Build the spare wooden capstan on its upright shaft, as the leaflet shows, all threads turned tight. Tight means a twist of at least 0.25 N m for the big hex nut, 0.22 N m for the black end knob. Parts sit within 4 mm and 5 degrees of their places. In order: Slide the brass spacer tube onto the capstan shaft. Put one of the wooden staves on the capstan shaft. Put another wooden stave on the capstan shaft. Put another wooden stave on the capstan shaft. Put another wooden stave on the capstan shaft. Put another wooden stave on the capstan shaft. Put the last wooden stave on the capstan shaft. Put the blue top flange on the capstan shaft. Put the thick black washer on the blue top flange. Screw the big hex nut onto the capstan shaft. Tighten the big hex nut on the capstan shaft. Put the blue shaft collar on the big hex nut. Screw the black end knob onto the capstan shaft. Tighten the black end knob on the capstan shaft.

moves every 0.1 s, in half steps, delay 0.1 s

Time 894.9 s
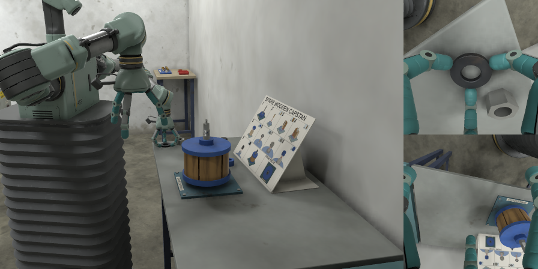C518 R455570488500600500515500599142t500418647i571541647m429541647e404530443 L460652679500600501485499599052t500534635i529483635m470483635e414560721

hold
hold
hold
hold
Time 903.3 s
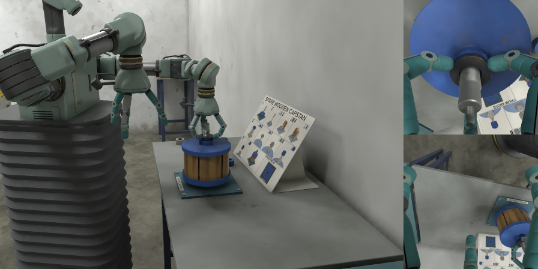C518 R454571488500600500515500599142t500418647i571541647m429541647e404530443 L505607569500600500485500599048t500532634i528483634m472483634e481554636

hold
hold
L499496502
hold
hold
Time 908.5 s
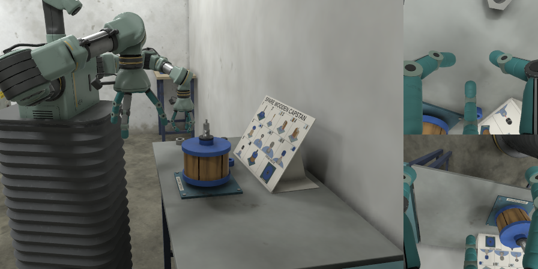C518 R454570488500600500515500599142t500418647i571541647m429541647e404530443 L482628667500600500534500594046t500534646i526485645m475485645e432552714

L470548619500518500500t500503501
L476548588502516499500
L485546556502512499500m499499500
L493530525
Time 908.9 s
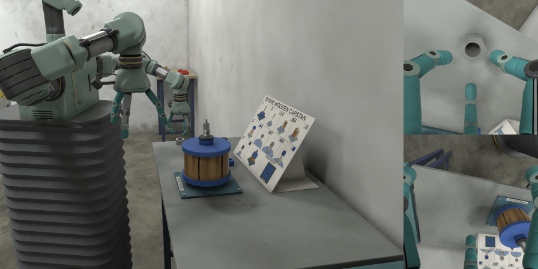C518 R454570488500600500515500599142t500418647i571541647m429541647e405530443 L477637684500600500543500590057t500537647i531482646m468482647e421554719

L496514509
hold
hold
hold
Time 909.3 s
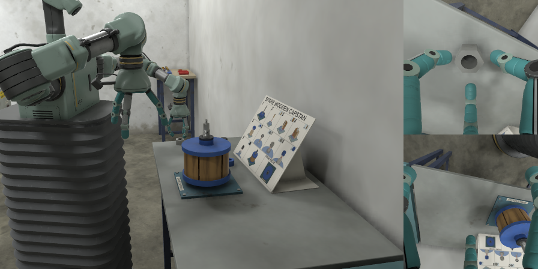C518 R455571488500600500515500599142t500418647i571541647m429541647e405530443 L477639685500600500544500590057t500537647i531482646m468482646e421555719

hold
hold
L500496494
hold
hold
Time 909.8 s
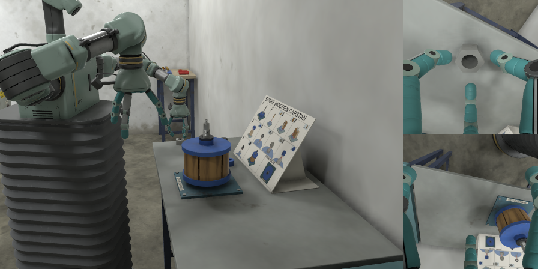C518 R455570488500600500515500599142t500418647i571541647m429541647e405530443 L477639685500600500544500590057t500537647i531482646m468482646e421555719

hold
hold
L496510499500502500500
L496522499
L496530499
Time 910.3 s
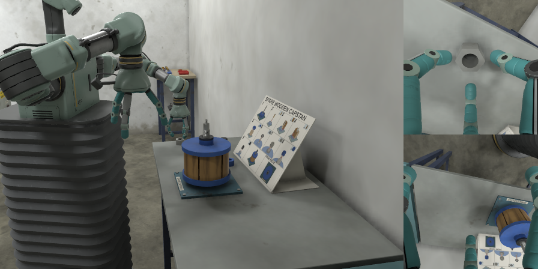C518 R454570488500600500515500599142t500418647i571541647m429541647e405530443 L477641685500600500545500589057t500537647i531482646m468482646e421555719

L498530499500502500500
L498524499
L498520499
L498512501
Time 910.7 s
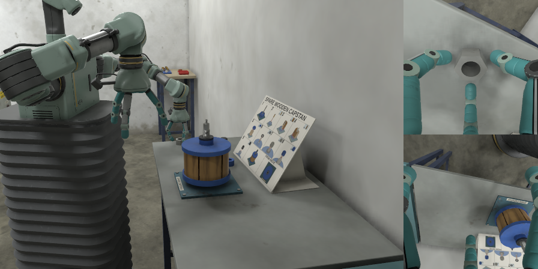C518 R455571488500600500515500599142t500418647i571541647m429541647e405530443 L477646684500600500546500589057t500537647i531482646m468482646e423557718

L498506501
hold
hold
L498498499
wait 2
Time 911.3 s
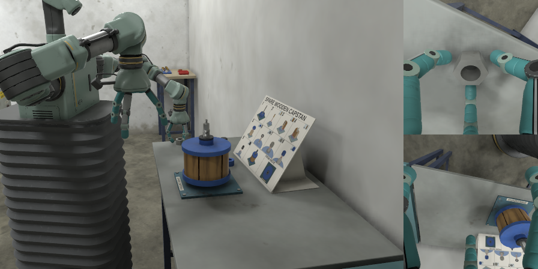C518 R455570488500600500515500599142t500418647i571541647m429541647e405530443 L477647685500600500546500589057t500537647i531482646m468482646e423557718

Lt500495500i496502500m504502500
hold
Lt500495500i496502500m504502500
Lt500495500i496502500m504502500
Lt500495500i496502500m504502500
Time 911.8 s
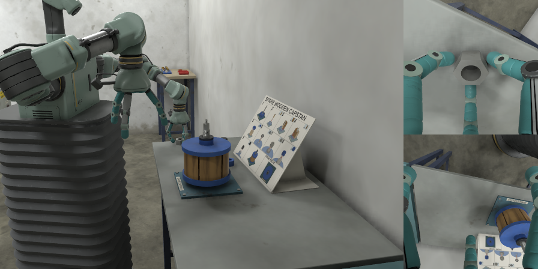C518 R455570488500600500515500599142t500418647i571541647m429541647e405530443 L477647684500600500546500589047t500531647i527484646m472484646e423557718

Lt500495500i496502500m504502500
Lt500495500i496503500m504503500
Lt500495500i496503500m504503500
Lt500501500i496503500m504503500
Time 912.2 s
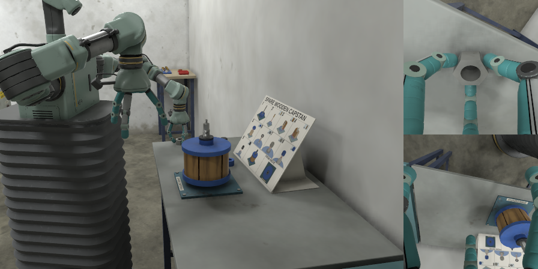C518 R455570488500600500515500599142t500418647i571541647m429541647e405530443 L477647684500600500546500589038t500527647i523487647m476486647e423557718

Lt500494498i494504498m507504498
Lt500484493i482511491m518511491
Lt500474487i472516482m528516482
Lt500474486i470517480m530517480
Lt500475487
Lm529517481
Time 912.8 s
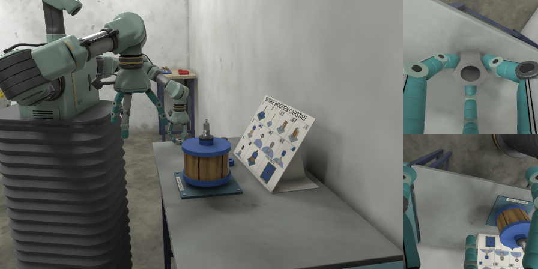C518 R455570488500600500515500599142t500418647i571541647m429541647e405530443 L477647685500600500546500589034t500525646i522487646m478487646e423557718

Lt500476488
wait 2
L499476498500494500500
L500458494500484500500
L505442476499464498500
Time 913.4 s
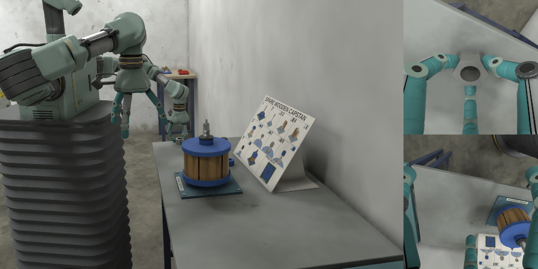C518 R455570488500600500515500599142t500418647i571541647m429541647e405530443 L477644684500600500542500591034t500525646i522487646m478487646e423556718

L509440454500444500500e523482493
L514440427500426500500
L520440411500414500500
L522442402500406500500
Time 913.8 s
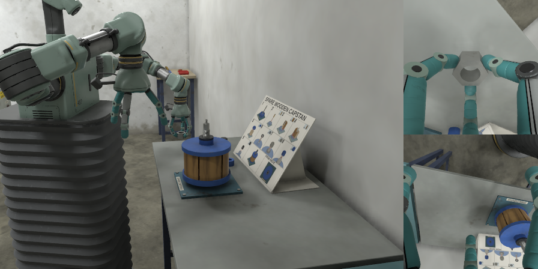C518 R454570488500600500515500599142t500418647i571541647m429541647e405530443 L480634674500600500504500600034t500525646i522487646m478487646e428553716

L522442398500402500500
L522442398500400500500
L522442398500400500500e582460445
L522442398498400501500
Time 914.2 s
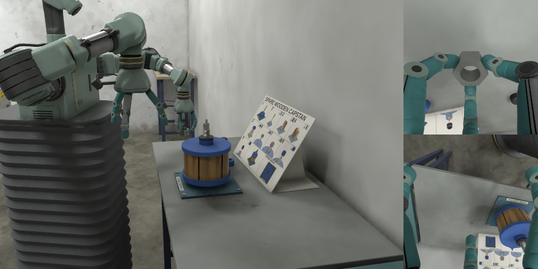C518 R455571488500600500515500599142t500418647i571541647m429541647e405530443 L484625656500600500447500585034t500525646i522487646m478487646e441549709

L522442398498400501500
L523440400498400501500
L521442400500402500500
L521442400500402500500
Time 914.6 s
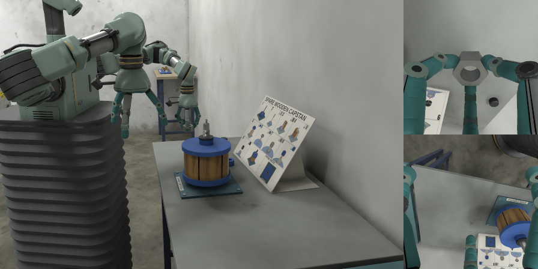C518 R455571488500600500515500599142t500418647i571541647m429541647e404530443 L489615638500600500408500539034t500525646i522487646m478487646e454539697

L521442400500402500500
L523442400500400500500
L522442398498400501500
L522442398498400501500
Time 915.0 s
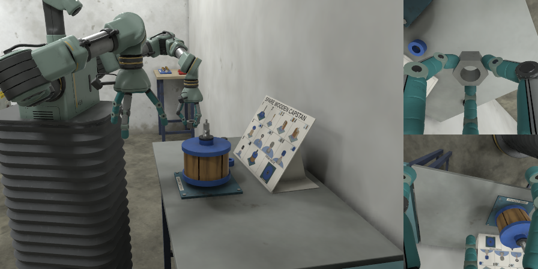C518 R455571488500600500515500599142t500418647i571541647m429541647e404530443 L493605620500600500402500480034t500525646i522487646m478487646e464527681

L523442400499402498500
L521442400499402498500
L521442400500402500500
L522442402498406501500
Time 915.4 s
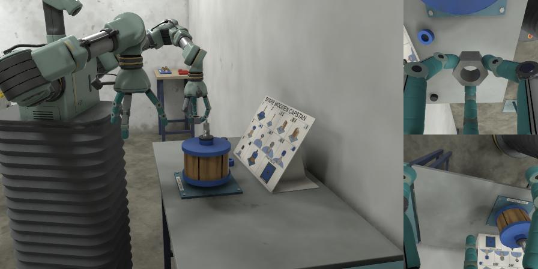C518 R455571488500600500515500599142t500418647i571541647m429541647e404530443 L497596602500600500430500428034t500525646i522487646m478487646e468514662

L524440402498412501500
L524442402499428498500
L524442402499444498500
L522446402499466498500
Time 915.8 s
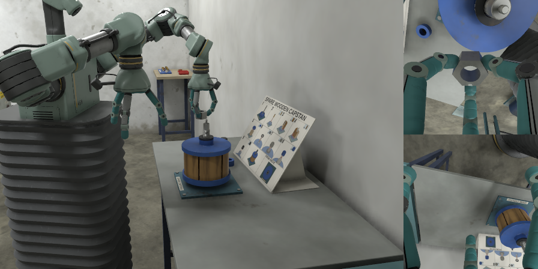C518 R454571488500600500515500599142t500418647i571541647m429541647e404530443 L502586583500600500471500404034t500525646i522487646m478487646e468505642

L519452409
L514476432
L508502456
L505518480
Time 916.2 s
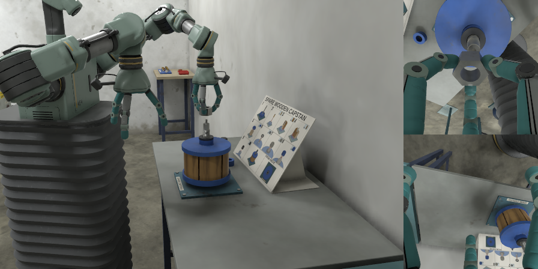C518 R454571488500600500515500599142t500418647i571541647m429541647e404530443 L505581570500600500478500403034t500525646i522487646m478487646e468505628

L501522496
L499518502
L497514503500500500500
L497506503
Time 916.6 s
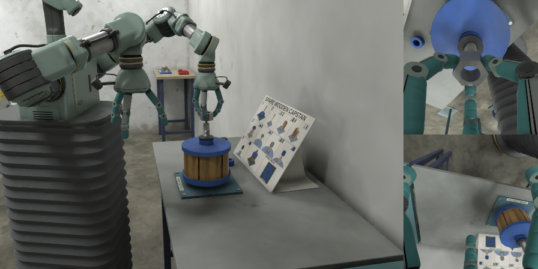C518 R455571488500600500515500599142t500418647i571541647m429541647e404530443 L506585569500600500478500403034t500525646i522487646m478487646e469507627

hold
hold
Lt500476489m529518481
hold
hold
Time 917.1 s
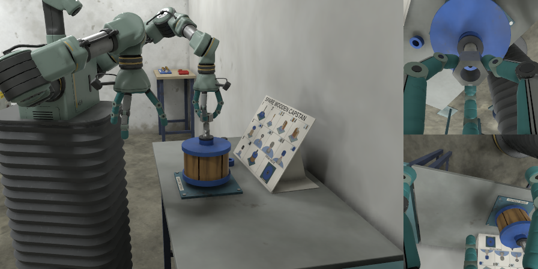C518 R454571488500600500515500599142t500418647i571541647m429541647e404530443 L505586569500600500478500403034t500525646i522487646m478487646e469507627

hold
L497496505
hold
L496496507
L497496505
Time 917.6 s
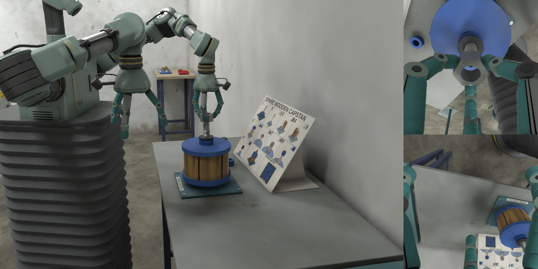C518 R455571488500600500515500599142t500418647i571541647m429541647e404530443 L505586569500600500477500403034t500525646i522487646m478487646e469507628

hold
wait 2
L496498501
hold
L494500502
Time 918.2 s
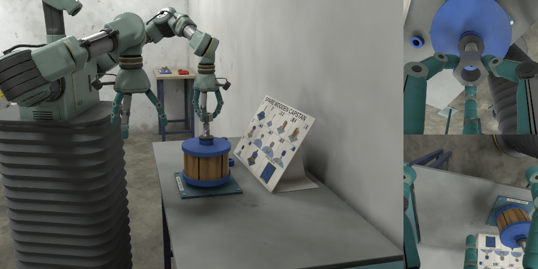C518 R455571488500600500515500599142t500418647i571541647m429541647e404530443 L505586569500600500478500403034t500525646i522487646m478487646e469507628

L496504501
L497508503
L499510502
L497510503
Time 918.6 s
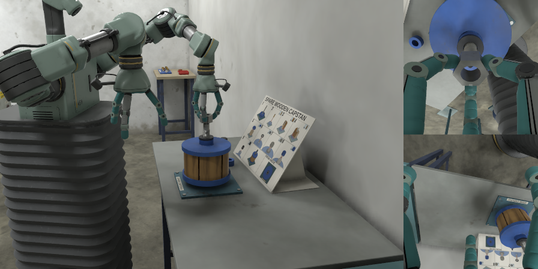C518 R454571488500600500515500599142t500418647i571541647m429541647e404530443 L505587569500600500477500403034t500525646i522487646m478487646e470508627

L497510503
L497508503
L499508502
L499508502
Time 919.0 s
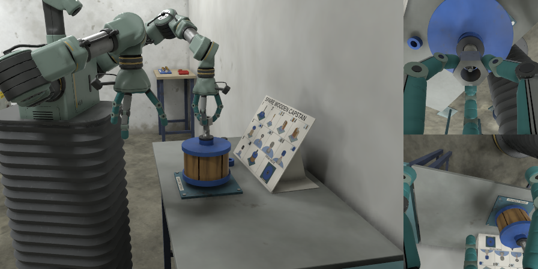C518 R455571488500600500515500599142t500418647i571541647m429541647e404530443 L505590569500600500477500403034t500525646i522487646m478487646e470509627

L497510503
L497510503
L497510503
L499510502
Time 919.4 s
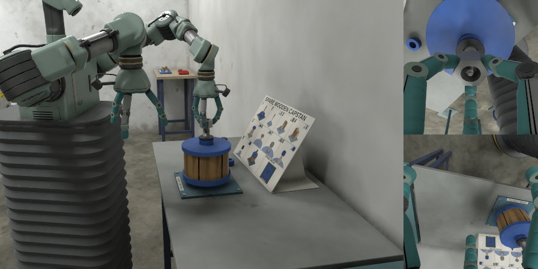C518 R455571488500600500515500599142t500418647i571541647m429541647e404530443 L505592569500600500477500403034t500525646i522487646m478487646e471510627

L497510503
L497510503
L497508503
L499508502
